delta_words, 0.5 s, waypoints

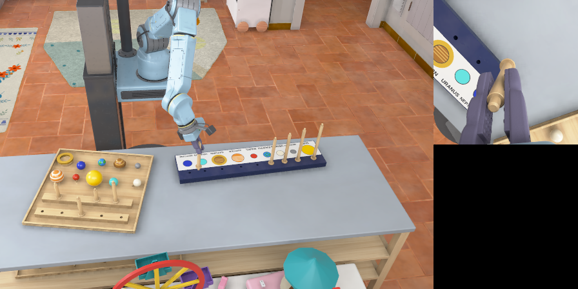R -11 1003 1138, 40 91 -14, -31 -1 -95, 11. Camera 1199, 3 65 76, 100 -5 0

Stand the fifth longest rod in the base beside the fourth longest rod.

R right 176 down 25 away 91 ccw 13 close 11
